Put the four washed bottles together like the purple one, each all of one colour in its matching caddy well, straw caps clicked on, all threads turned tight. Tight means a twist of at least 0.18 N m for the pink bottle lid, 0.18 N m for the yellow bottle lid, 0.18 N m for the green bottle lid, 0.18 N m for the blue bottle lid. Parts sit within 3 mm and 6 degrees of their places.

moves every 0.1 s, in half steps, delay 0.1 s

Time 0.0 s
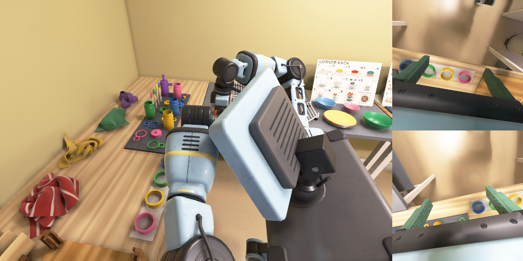C537 R525614421500600500481500402110e595573449 L499621352501600500481500402110e499584277

hold
R500496500 L500496500
R500488500e501488499 L500488500e496504504
R501478499e504476496 L503478500e493500507
R501468499e504464496 L503468500e495490507
R501458499e504458496 L500458500e498480507
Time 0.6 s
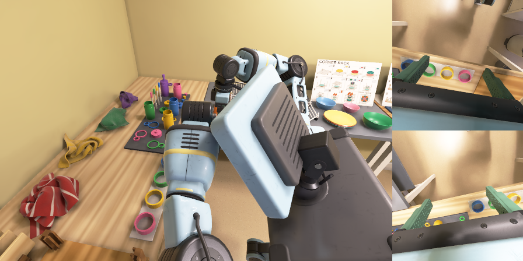C537 R525610421499600500481500402110e596571448 L500617352501600500481500402110e498584278

R500450500e505454493 L499450499e501474507
R500452500e503454492 L500452500501500501500e503472506
R500456500501500501500e505458493 L500456500e504468504
R500460500e504460496 L500460500e504468504
R501460501e503460497 L500460500e505468506
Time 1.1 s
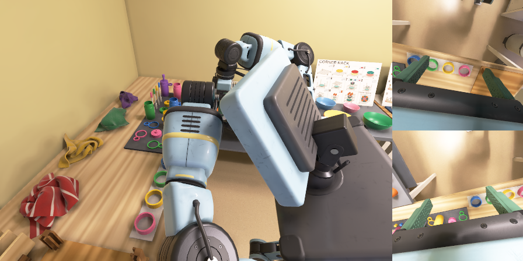C537 R525597421499600501481500402110e597558446 L500604352500600500481500402110e499576279

R500462500e503460497 L500462500e504468504
R500460500e502458496 L500460500e504466504
R500458500e503456495 L500458500e507464505
R500458500e503458495 L500458500499500501500e505464503
R500462500e503460497 L501462499e505466503
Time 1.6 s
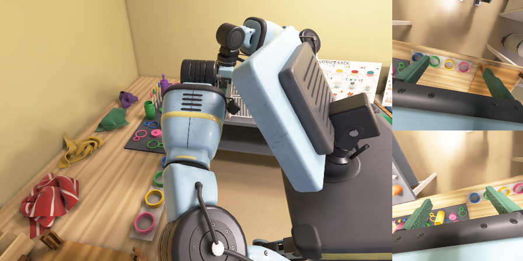C537 R525586421499600501481500402110e598547445 L500593352500600500481500402110e500567280

R500460500e504458496 L500462500e506464500
R500458500e504456496 L500458500e507462502
R500460500e504456496 L500458500e507464502
R500462500e506454495 L501460501e508462500
R500462500e506454495 L501462501e508462500
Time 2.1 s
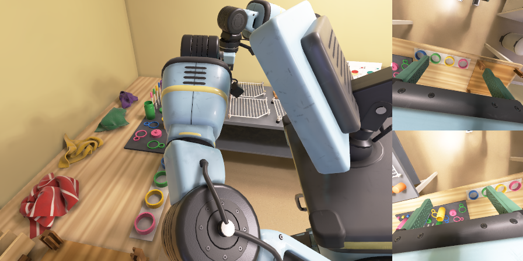C537 R525574421499600501481500402110e598535444 L500581352499600500481500402110e502557281

R500460500e504454496 L500460500e510462499
R500460500e506454495 L500460500e510462499
R500462500e506454495 L500464500e511464501
R500470500e504456496 L500470500e511468498
R499480501e502458496 L497480500e510472496
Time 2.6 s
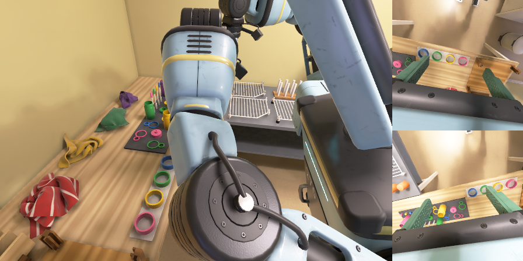C537 R525564421499600501481500402110e599522442 L500571352500600500481500402110e505546281

R496492501499500499500e499472499 L496492501500500497500e507486499
R496500501e494490500 L496502501
Re496502501
R500498500
hold
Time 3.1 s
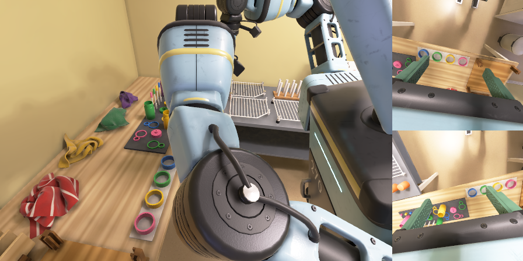C537 R524563421500600500481500402110e598516442 L499570352501600500481500402110e506543281

hold
hold
R503498503
R505498509500502500500
R508498515503504500500
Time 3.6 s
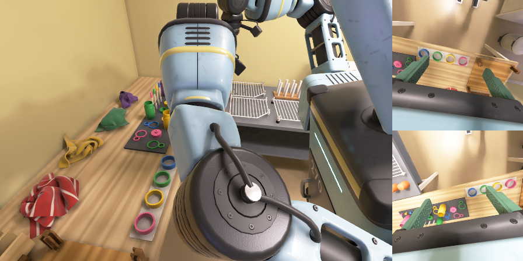C537 R525562422499600500481500402110e599516442 L499570352501600500481500402110e506543281

R512498519503504500500e517500501
R517498525503506503500e524500503
R520498531503508503500e529504506
R523500538503508503500e531506504
R527502543504508502500e535508506
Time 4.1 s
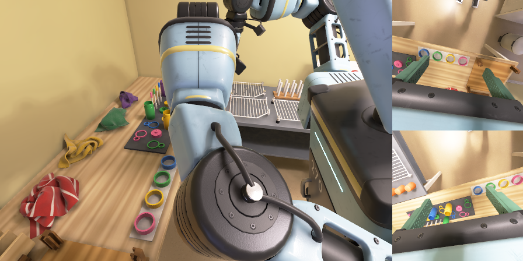C537 R529562429498600502475502403110e604517443 L500569352501600500481500402110e506543281

R532502544504510502500e539510508
R536504546503510503500e542514508
R540510547501510501500e543518509
R541514549501512501500e546522510
R544516549501512501500e546524510 L500498500
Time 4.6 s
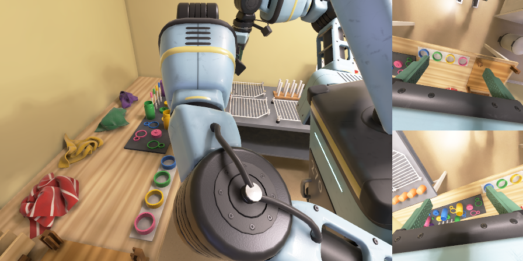C537 R539564441496600505466503406110e615521446 L499569352501600500481500402110e506543281

R547522546500510500500e545530511
R546526542500508500500e545532511
R543532539499508501500e543536512
R543536536497508500500e542540514
R541540530496506498500e536544513
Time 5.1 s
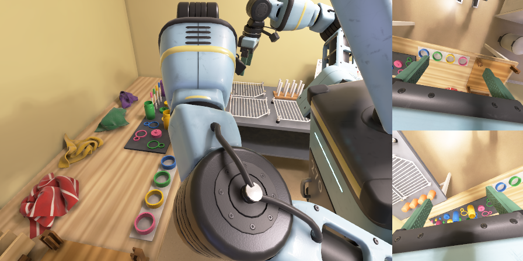C537 R551572454495600504457501410110e628530449 L499569352501600500481500402110e506543281

R536546525496504498500e532548514
R530548519496502498500e528550513
R526548514494500500500e523552514
R521550508494498500500e518554514
R514550504496496498500e513552515
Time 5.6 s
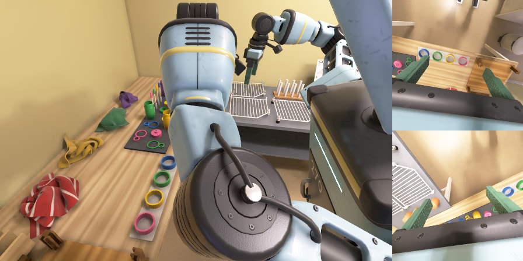C537 R560585460495600499455497411110e637543453 L499569352501600500481500402110e506543281

R509554498496492498500e505552514
R503548495496492498500e502550514
R499546490496490498500e495548515
R494542487499488499500e492546515
R491540484499488499500e488542514
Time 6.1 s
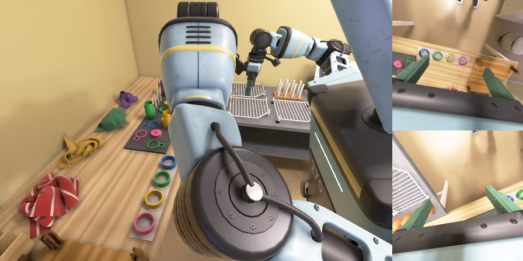C537 R561600458497600494463494407110e638560458 L500569352501600500481500402110e507543281

R488538484499488499500e484538512
R485532484501488499500e481536512
R487528482501486499500e480530510
R487524482501486499500e484526509
R485520484503488500500e483520508
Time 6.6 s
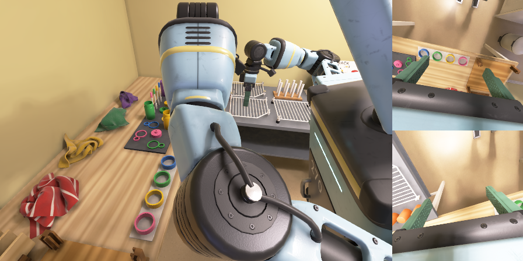C537 R557609453499600494475494403110e633569461 L499569352501600500481500402110e506543281

R485518484503488500500e480518507
R485514486503488500500e480518507
R485512486503488500500e481510506
R489512488504490499500e484510506
R491508490503492500500
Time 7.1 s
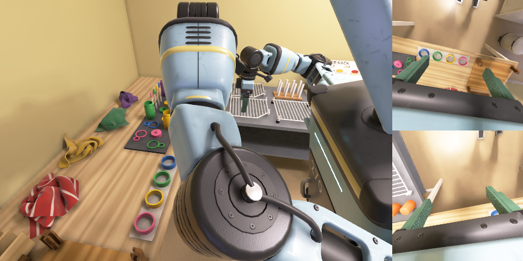C537 R554613450500600497485497401110e629572462 L499570352501600500481500402110e506543281

R490504492503494500500
R495506494503494500500
R496504496503496500500
R497502497
R497500497500498500500
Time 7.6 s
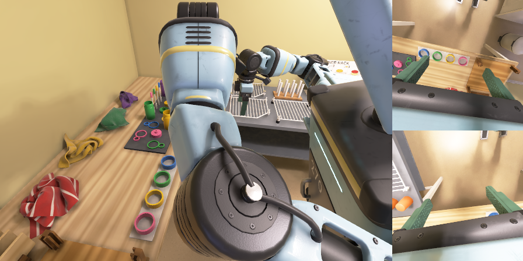C537 R552614448500600500490500400110e626573463 L499569352501600500481500402110e506543281

hold
hold
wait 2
L500504503501500499500
L501510507503500497500
L504514513506502497500
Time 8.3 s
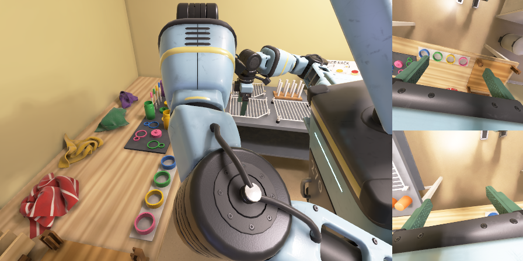C537 R552614448500600500491500400110e626573463 L500570353502600501481501402110e506544281

L505520517509504495500
L506526522510502493500e493516495
L507532526515502492500e490520495
L511534530516504491500e490524492
L514538533519504488500e489526494
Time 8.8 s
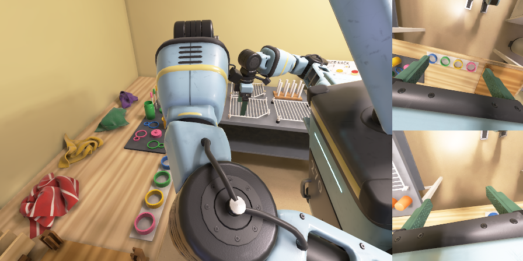C537 R552614448500600500491500400110e626573463 L501577359507599511479512403110e504548280

L516542536521502487500e489528494
Re499508501 L519544539521502484500e489534491
L525544542525502483500e488540492
L530548546526502482500e488546492
L533542546529500479500e489548491
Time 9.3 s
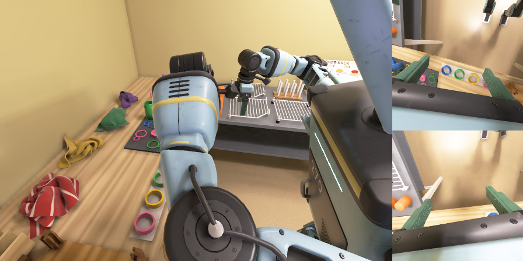C537 R552614448500600500491500400110e625574463 L507589370521593530480535408110e501557278

L536542546530498476500e489552488
L539542543531498475500e491554487
L542536543531496475500e492556485
L543528542533494473500e495556486
L543530539533492471500e497560484
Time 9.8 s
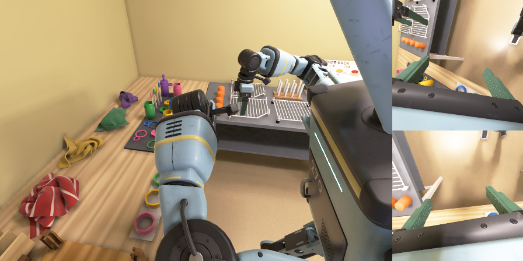C537 R552614448500600500491500400110e625574463 L519601383541570558496565424110e499574275

L543522536534490469500e500560482
L541518530533486468500e502564482
L537514526532484466500e505566482
L534512523530482465500e508566482
L527508518529480463500e512564481
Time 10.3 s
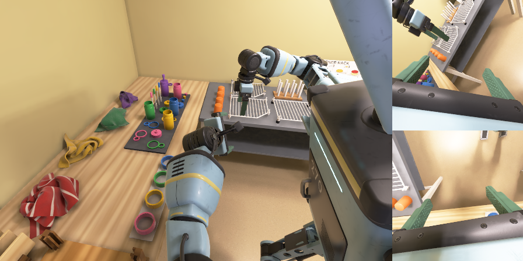C537 R552614448500600500491500400110e625574463 L529605391548538579524581446110e499588271

L522506513529476463500e515564478
L517506507526474463500e518566478
L511506501523472463500e519564480
L504508496522470462500e522560477
L499512490519470461500e525560477
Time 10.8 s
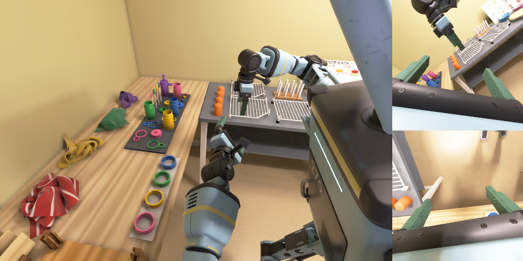C537 R552614448500600500491500400110e625574463 L534607393530498595565573481110e505608264

L494518484515468463500e528558477
L491520478513466464500e531556478
L490524474510466464500e532552479
L486530470508466464500e534550478
L486534467505466466500e532546479
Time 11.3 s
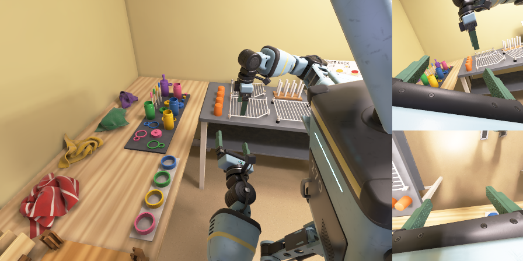C537 R552614448500600500491500400110e625574463 L532612388499483599587549510110e511620259

L488540463502468469500e534542481
L489544458499468469500e534540481
L491544457497468470500e534536481
L494544457497470473500e533532483
L498544456496472474500e531528483
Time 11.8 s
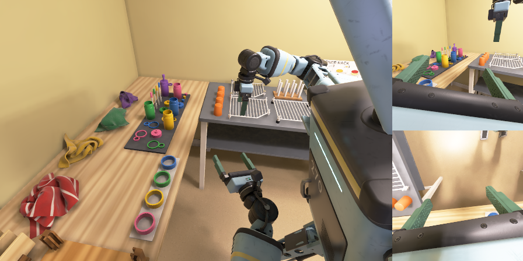C537 R552614448500600500491500400110e625574463 L529624376464489593590522537110e520632253

L501544456494476476500e529526485
L501540459493478477500e528524486
L504538459493478480500e526520487
L506536462492480483500e525518489
L506532465492484485500e523516490
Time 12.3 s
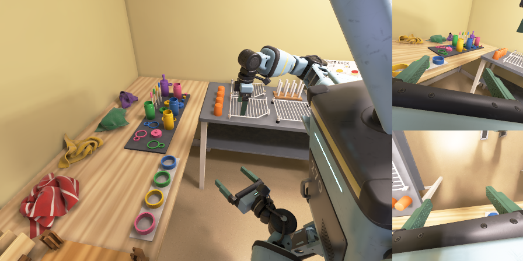C537 R552614448500600500491500400110e625574463 L530636364442506581582505558110e530639248

L506528471494486487500e519512491
L506522473493488490500e516510494
L507518478495490491500e513508494
L507516483496492493500
L502508490497496494500
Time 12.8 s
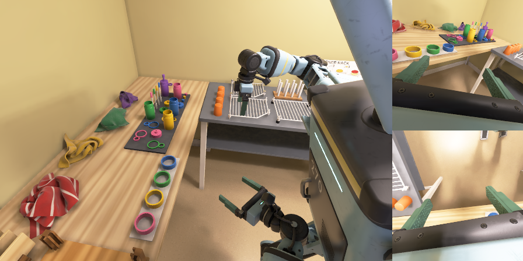C537 R552614448500600500491500400110e625574463 L532642357435516574575500566110e534642246

L500504494
hold
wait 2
B501499501
B502495504
B503491508
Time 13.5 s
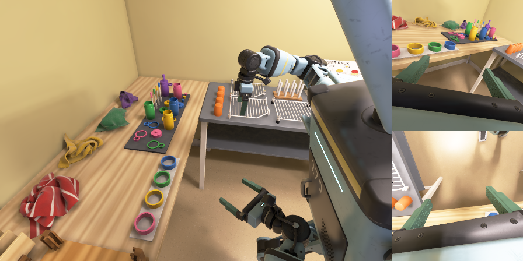C537 R552614448500600500491500400110e625574463 L532643356435517574575500566110e534642246

B504488511
B506484514
B508481517
B509478520
B510475523
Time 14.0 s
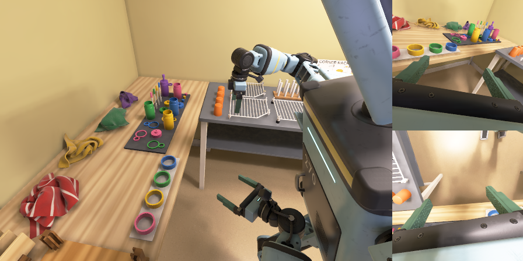C537 R543614454500600500496500400110e614574475 L528643361431517570571500570110e537642252

R500502503 B511472525
B512470527
B513468529
B513466531
B514465532
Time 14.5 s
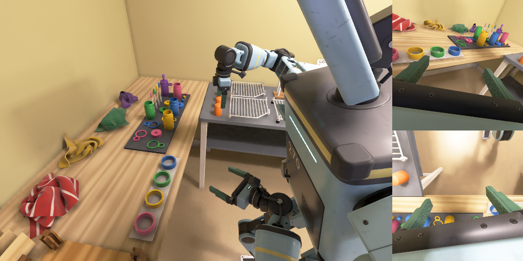C537 R525614464500600500507500400110e593574493 L520643371424517563564500577110e541642263

B515464533
B515463533
B515463534
B515463534
B515463533
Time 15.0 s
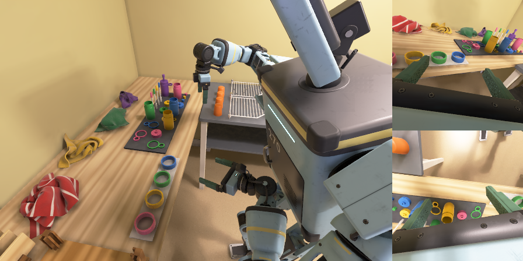C537 R505614474500600500518500402110e571574509 L510643380417517554554500584110e543642274

B515463533
B514465532
B513467530
B513469528
B512471526
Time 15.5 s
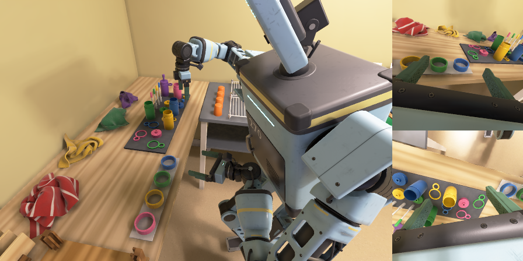C537 R481614481500600500530500405110e543574524 L499643389411517543543500590110e544642288

B510474524
B509476522
B508479519
L500500500 B507483515
B505486512
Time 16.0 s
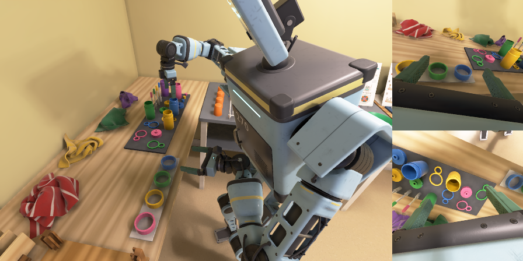C537 R464614485500600500539500408110e522574533 L490643395408517535535500594110e544642298

B504490509
B503494506
B501497503
hold
hold
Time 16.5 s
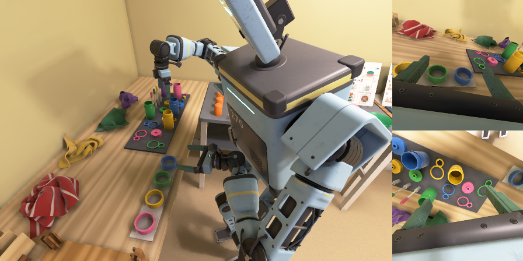C537 R458614486500600500542500409110e514574536 L486643396407517532532500595110e543642302

hold
hold
R500516500500500500468 L498510504500500500470
R503534503 L498522510
R503558506 L498528515
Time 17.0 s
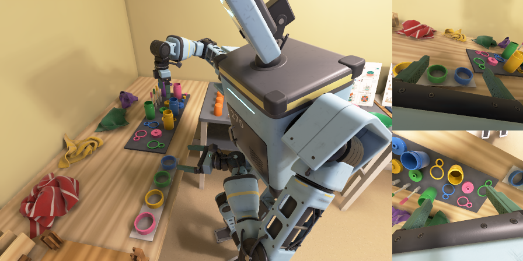C537 R458616485500600500542500409109e515574536 L486644396407517532532500595110e544642302

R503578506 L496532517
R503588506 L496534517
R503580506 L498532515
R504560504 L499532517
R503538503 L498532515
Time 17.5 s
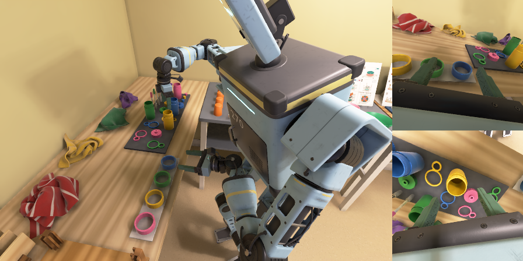C537 R459638487500600500542500409078e517574536 L485653401407517532532500595080e545645307

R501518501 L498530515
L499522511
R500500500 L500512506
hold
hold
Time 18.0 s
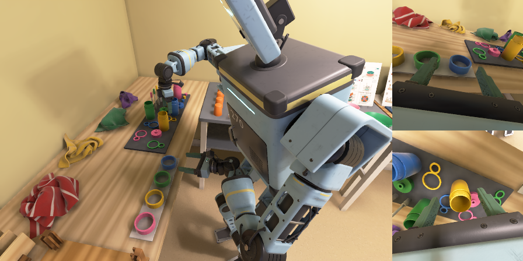C537 R459641488500600500542500409078e517574536 L485659404407517532532500595080e546647310

R485502495
R470504487
R467512484 L499502499
R472522487
R485536495 L500500500
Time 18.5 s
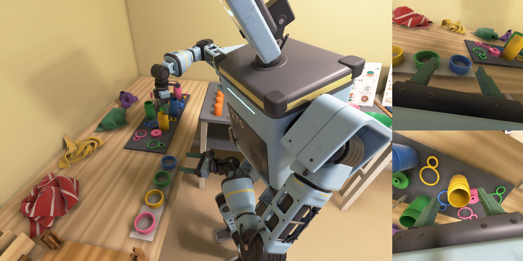C537 R453643485500600500542500409078e509575534 L485659404407517532532500595080e546647310

R496546498
R501550499
R500550500
R500544500
R500532500
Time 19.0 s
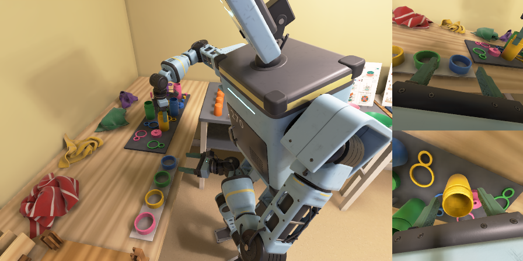C537 R452656485500600501542501409078e505576533 L485659404407517532532500595080e546647310

R501518499499500499500
hold
hold
R501500501500500500474
hold
hold
